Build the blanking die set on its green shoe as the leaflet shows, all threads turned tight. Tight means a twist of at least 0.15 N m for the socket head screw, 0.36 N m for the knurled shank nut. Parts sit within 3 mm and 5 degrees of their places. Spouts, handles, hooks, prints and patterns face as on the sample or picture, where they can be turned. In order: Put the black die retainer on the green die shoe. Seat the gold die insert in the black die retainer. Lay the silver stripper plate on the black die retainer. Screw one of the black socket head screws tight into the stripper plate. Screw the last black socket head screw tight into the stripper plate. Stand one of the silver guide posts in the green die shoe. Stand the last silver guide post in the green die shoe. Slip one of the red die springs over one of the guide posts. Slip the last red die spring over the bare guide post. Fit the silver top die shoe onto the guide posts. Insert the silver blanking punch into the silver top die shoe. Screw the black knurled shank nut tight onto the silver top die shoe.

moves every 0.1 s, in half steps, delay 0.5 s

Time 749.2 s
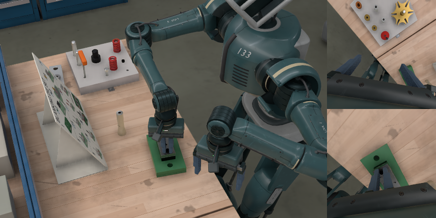C542 R493824552501600500405501530011e472760623 L530781483500600500412500548110e598750462

R502500500502610498500
R502500500502610498500
R502500500504610498500
R502500500504610498500
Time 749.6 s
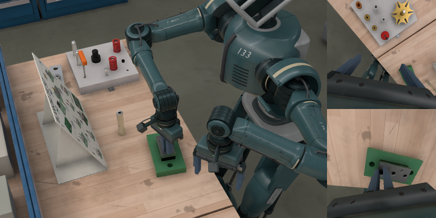C542 R493824552500600499447501585011e472761624 L530781483500600500412500548110e598750462

R502500500504612498500
R502500500502610496500
R502500500502610496500
R502498500502610496500
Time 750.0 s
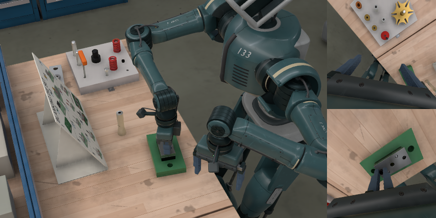C542 R493824552500600499526501597011e472763624 L530781483500600500412500548110e598750462

R502498498502610496500
R502498498502610496500
R502498498502610496500
R502498498500610496500
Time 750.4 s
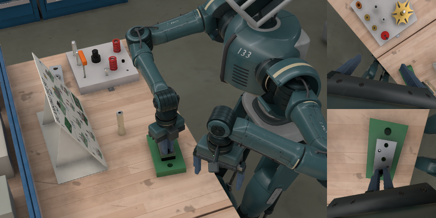C542 R493824552499600499593501538011e472765624 L530781483500600500412500548110e598750462

R502498498500612498500
R502498498500612498500
R502498498500610498500
R500498498500610498500
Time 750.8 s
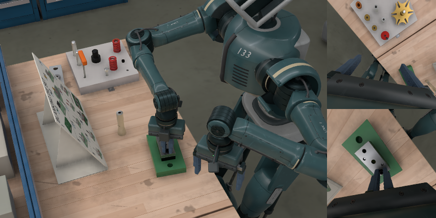C542 R493824552499600500595501468011e473767624 L530781483500600500412500548110e598750462

R500498498500610498500
R500498498500610498500
R502498500500610498500e506526503
R502498500500610496500
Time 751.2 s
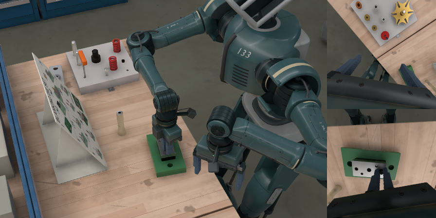C542 R493825552500600500531500405011e473771624 L530781483500600500412500548110e598750462

R502498500500582496500
R502498500500538498500
hold
hold
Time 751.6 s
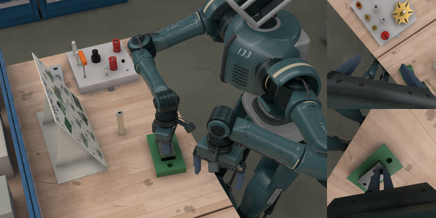C542 R493825552500600500462500408011e474773624 L530781483500600500412500548110e598750462

R502498500502500498510
hold
hold
R498500500
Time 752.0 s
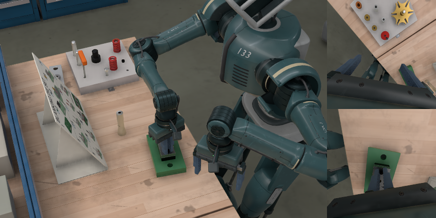C542 R493825552500600499418499443011e475777624 L530781483500600500412500548110e598750462

R498500500500490500500
R498500500498452500500
R500502500498412500500
R500502502498394500500
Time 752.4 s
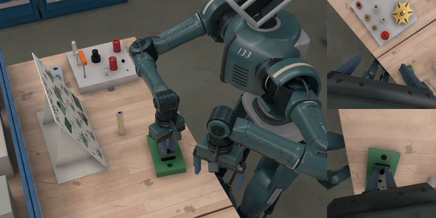C542 R493824552500600500417500444021e475777624 L530781483500600500412500548110e598750462

R500500500498392502500
R500500500498392502500
R500498500500392500500
R500500500500394500500
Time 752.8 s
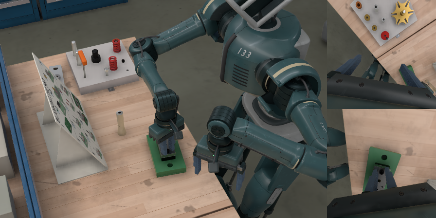C542 R493824552501600500427500432021e475776624 L530781483500600500412500548110e598750462

R500500500498394500500
R500500500498392500500
R500500500498392500500
R500500500498392500500
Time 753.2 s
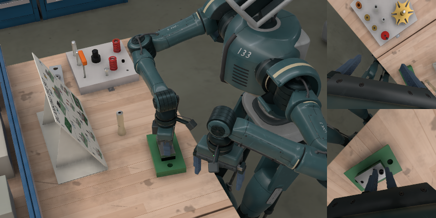C542 R493825552500600500497500400021e474773624 L530781483500600500412500548110e598750462

R500500500498392502500
R500500500498392502500
R500500500498392500500
R500500500498392500500
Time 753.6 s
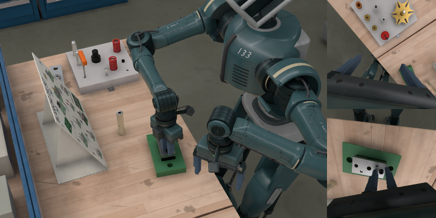C542 R493824552501600500569499427021e473770624 L530781483500600500412500548110e598750462

R500500500498392500500
R500500500500392500500
R500500500500394500500
R500500500498394500500
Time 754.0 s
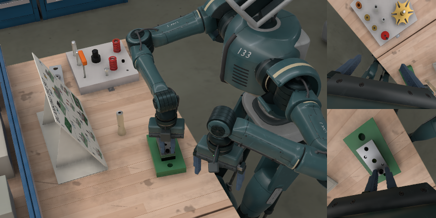C542 R493824552500600500600500499021e473767624 L530781483500600500412500548110e598750462

R500500500498392500500
R500500500498392500500
R500500500498402500500
R500500502500440500500
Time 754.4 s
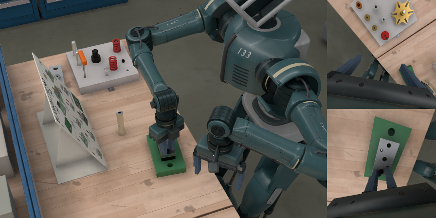C542 R493824552501600500570500571021e472765624 L530781483500600500412500548110e598750462

hold
R500500500
R498500498500500500479
hold
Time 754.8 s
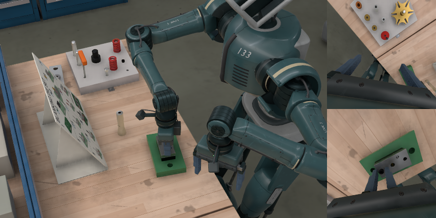C542 R493824552501600500499500600021e472763623 L530781483500600500412500548110e598750462

R500500500
hold
R502500500500512500500
R502500500500550500500
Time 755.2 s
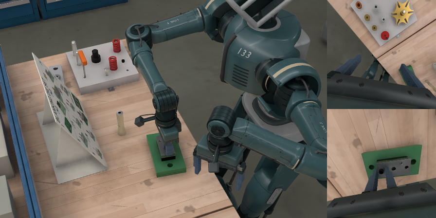C542 R493824552501600500472500596021e472762623 L530781483500600500412500548110e598750462

R502500500500588500500
R502500500502606500500
R502500500502610500500
R502500500502610500500
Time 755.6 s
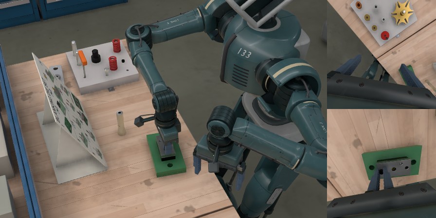C542 R493824552501600500472500596011e472762623 L530781483500600500412500548110e598750462

R502500500502610498500
R502500500504610498500
R502500500504610498500
R502500500502610498500
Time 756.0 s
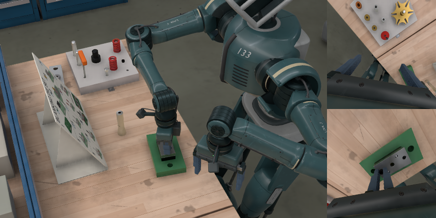C542 R493825552500600499536500593011e472764624 L530781483500600500412500548110e598750462

R502500500502610496500
R502500500502610496500
R502500500502604496500
R502500500502586496500
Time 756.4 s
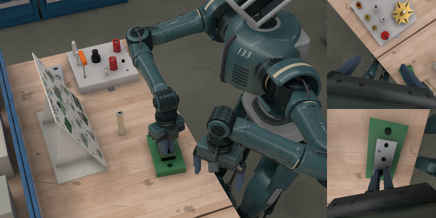C542 R493825552500600499588501547011e472765624 L530781483500600500412500548110e598750462

R500500500502568498500
R500500500500560498500
R500500500500554500500
R500500500500534500500
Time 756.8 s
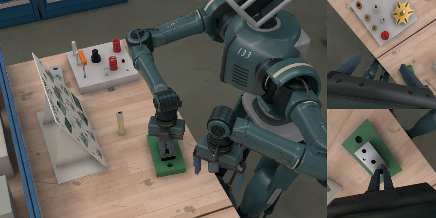C542 R493825552499600500595500468011e473768624 L530781483500600500412500548110e598750462

hold
hold
R500500500500504500514
hold
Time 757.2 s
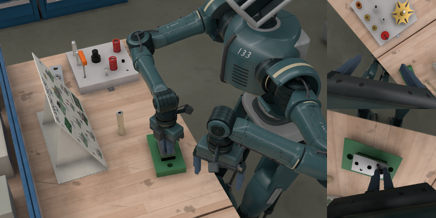C542 R493825552501600500565500424011e473769624 L530781483500600500412500548110e598750462

hold
hold
R500496500
R500482500
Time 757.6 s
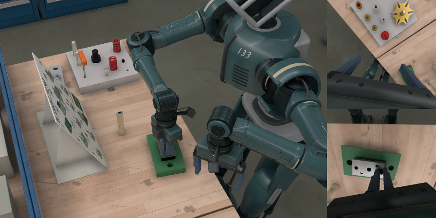C542 R493825552500600500554500416011e473770624 L530781483500600500412500548110e598750462

R497466506500498500500
R489456529500488500500
R481456554500476500500
R473468575500468500500
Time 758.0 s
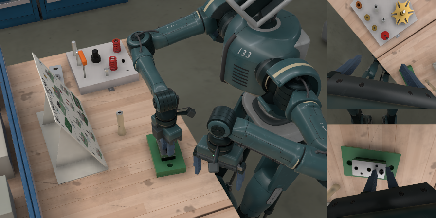C542 R493825552500600500553500415025e473770624 L530781483500600500412500548110e598750462

R470484585500464500500
R470494589500462500500
R468498589500462500500
R468498589500462500500
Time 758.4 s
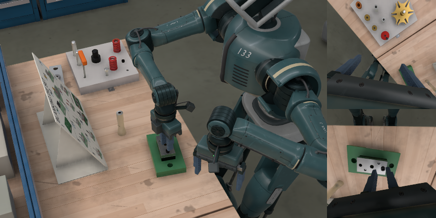C542 R492818554500600500556500417025e472767627 L530781483500600500412500548110e598750462

R468498589502462500500
R470498589502462500500
R470498587500462500500
R468498589500462500500
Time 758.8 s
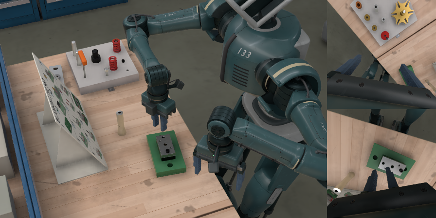C542 R486814572500600499575499434025e469764645 L530781483500600500412500548110e598750462

R468498589500462500500
R468498589500460500500
R468498587500460500500
R468498589502462500500
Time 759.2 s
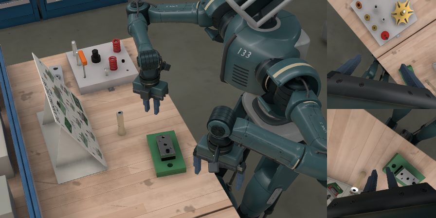C542 R480813591500600500591500458025e471762666 L530781483500600500412500548110e598750462

R468498589502462500500
R468498589500462500500
R468498589500462502500
R468496589500460502500
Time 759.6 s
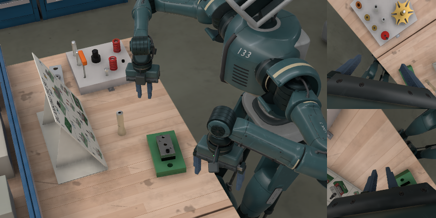C542 R472813613501600499599499489025e482760690 L530781483500600500412500548110e598750462

R468496587500460500500
R468498587500462500500
R468500589500462500500
R468498589500460500500
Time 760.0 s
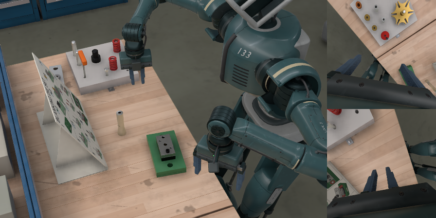C542 R466812630501600500599499514025e491759701 L530781483500600500412500548110e598750462

R468498589502460500500
R468500589502460502500
R470508587500462502500
R473526577500468500500
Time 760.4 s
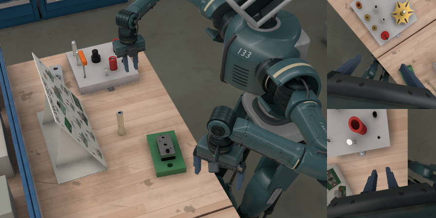C542 R460812649501600499591500541025e503756711 L530781483500600500412500548110e598750462

R479540560500474500500
R489542533502484500500
R495532512
R498518502500498500500
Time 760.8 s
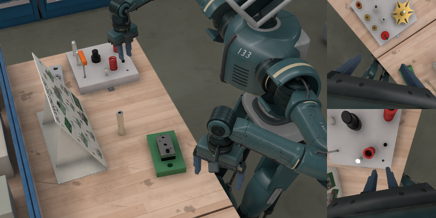C542 R453811669501600500576500566025e511755715 L530781483500600500412500548110e598750462

hold
hold
hold
hold
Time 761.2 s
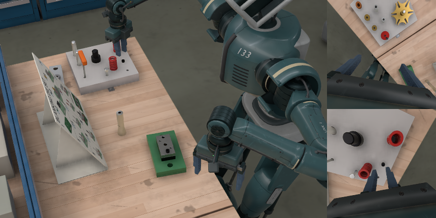C542 R449818682501600500562500579025e514755717 L530781483500600500412500548110e598750462

R502508502500500502500
R504518504
R506530503500502502500
R504534504
R502530502
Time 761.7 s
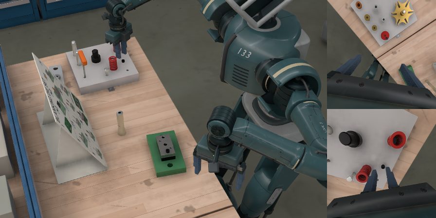C542 R449821682501600500561500579025e514755717 L530781483500600500412500548110e598750462

R502522502
R500512500
hold
hold
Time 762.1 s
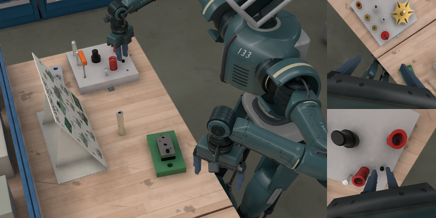C542 R449825683500600500562500579025e514755717 L530781483500600500412500548110e598750462

R500500500500500500495
hold
R500500500500500500495
hold
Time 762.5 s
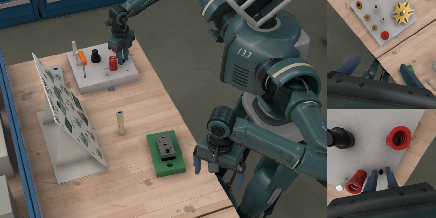C542 R450829683500600500562500579025e514755717 L530781483500600500412500548110e598750462

R500500500500500500495
hold
R500500500500500500496
hold
hold
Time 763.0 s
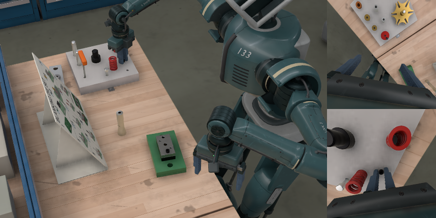C542 R450829683500600500562500579015e514755717 L530781483500600500412500548110e598750462

hold
R500484500
R500466500
R500450498
R501440492500496500500
R511440469500482500500
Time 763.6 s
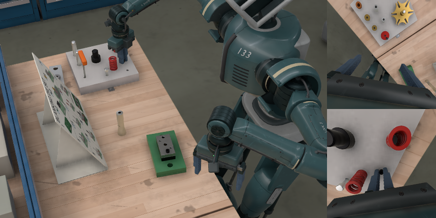C542 R450829683500600500562500579011e514755717 L530781483500600500412500548110e598750462

R523448440500466500500
R529468417500456500500
R534484407500450500500
R535494400500446500500
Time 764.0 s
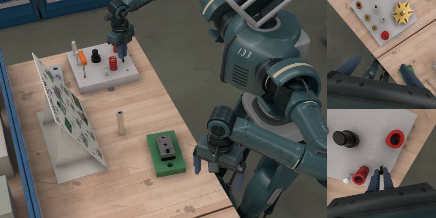C542 R450821683499600500562500579011e515754717 L530781483500600500412500548110e598750462

R537498400500446498500e453504474 Le500500502
R535498400500446498500
R535498402500446500500
R537500402498446500500
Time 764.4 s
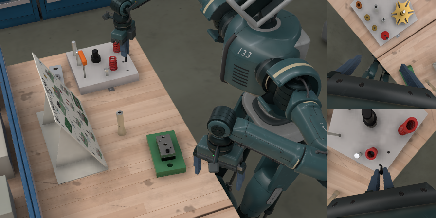C542 R456811666499600500534500594011e512755716 L530781483500600500412500548110e598750462

R535498402498448498500e437508448
R535496400500448498500e432504438
R535496400500446500500
R535498402500446500500
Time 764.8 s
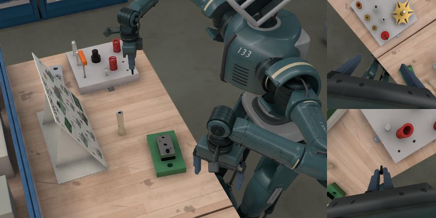C542 R463811645499600501494499600011e501756709 L530781483500600500412500548110e598750462

R535498402498448500500
R535496402498448500500
R535496402500446500500
R535498402500446500500
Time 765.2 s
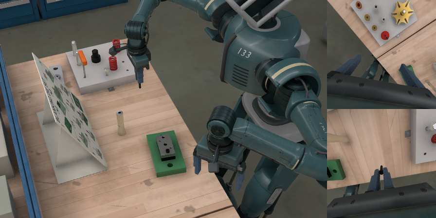C542 R470811626500600501460499592011e490758700 L530781483500600500412500548110e598750462

R537498400498448500500
R537498400498448500500e474498396
R535500404500448500500e482492395
R530504413500452500500
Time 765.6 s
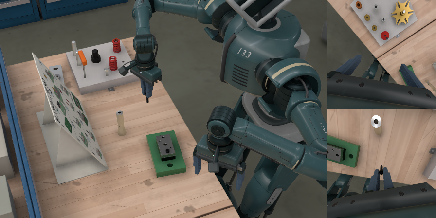C542 R477810605499600500428499569011e477760682 L530781483500600500412500548110e598750462

R525510425498460500500
R518518450498472500500
R510522475500486500500
R503514492500494500500
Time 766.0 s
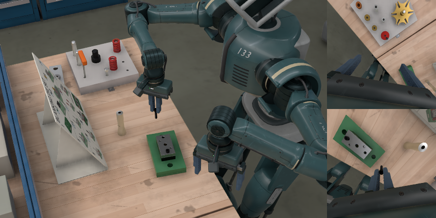C542 R485810583499600500406499535011e470760659 L530781483500600500412500548110e598750462

R502504498
hold
hold
hold
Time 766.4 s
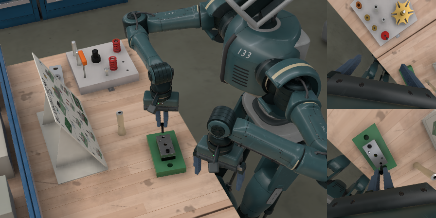C542 R489812569499600500400499509011e469761642 L530781483500600500412500548110e598750462

R500502500
R500506502
R498510502
R498510502
R500510500
R500510500
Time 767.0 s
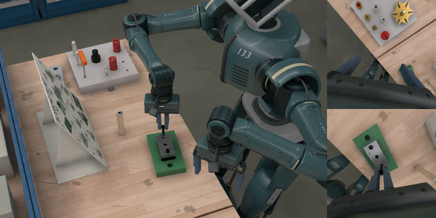C542 R490814569499600500400499508011e469762640 L530781483500600500412500548110e598750462

R500512500
R500512500
R500510500
R502510500
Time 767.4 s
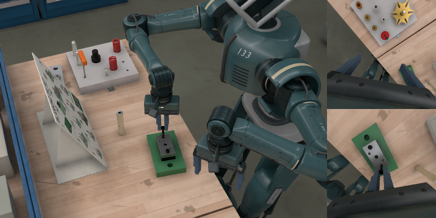C542 R490815569499600500400499508011e469763641 L530781483500600500412500548110e598750462

R502510500
R500510500
R500510500
R500510500
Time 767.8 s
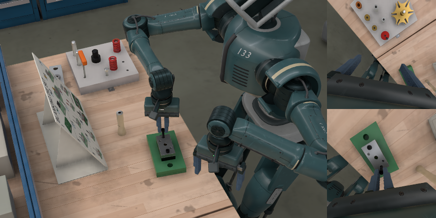C542 R490818569499600500400499508011e469764641 L530781483500600500412500548110e598750462

R500510500
R500512500
R500512500
R500510500
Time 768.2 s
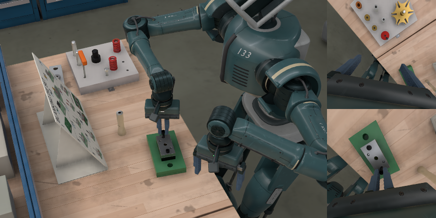C542 R490820569499600500400499508011e469765641 L530781483500600500412500548110e598750462

R500506500
hold
hold
R502502500500522498500
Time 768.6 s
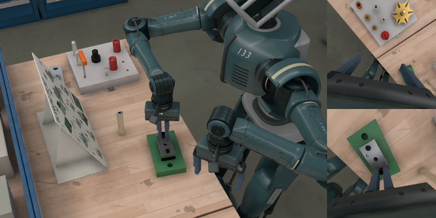C542 R490822569499600500400499508011e469766641 L530781483500600500412500548110e598750462

R502502500500558498500
R502502500500584498500
R502504500500594498500
R502504500500596500500
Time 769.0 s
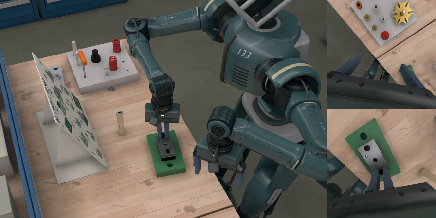C542 R489824569499600500400499508011e469767641 L530781483500600500412500548110e598750462

R502504500500594500500
R502504500498594498500
R502504500498594498500
R502504500500594498500
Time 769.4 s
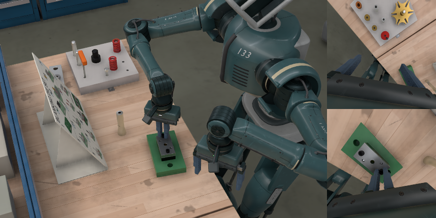C542 R490824569499600500410499543011e470768641 L530781483500600500412500548110e598750462

R500502500500594498500
R500502500500596498500
R500504500500596500500
R500504500500594500500
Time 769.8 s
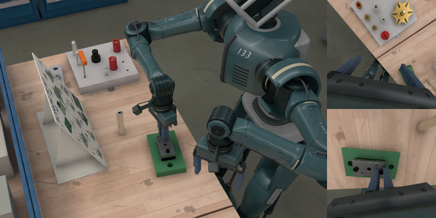C542 R490824569499600500467500594011e470771641 L530781483500600500412500548110e598750462

R500504500500594500500
R500502500500594500500
R500502500500596498500
R502504500500596498500
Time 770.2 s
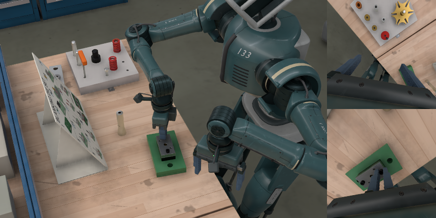C542 R490824569499600500528500596011e471774641 L530781483500600500412500548110e598750462

R502504500500594500500
R502502500500594500500
R502502500500594498500
R502502500500594498500
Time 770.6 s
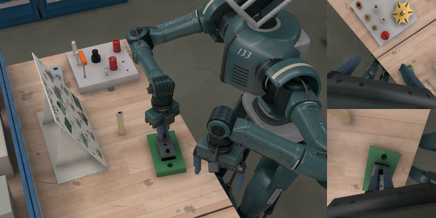C542 R490824569499600500583501556011e472777641 L530781483500600500412500548110e598750462

R502504500500594498500
R502502500500594498500
R502502500500594498500
R502502500500594498500
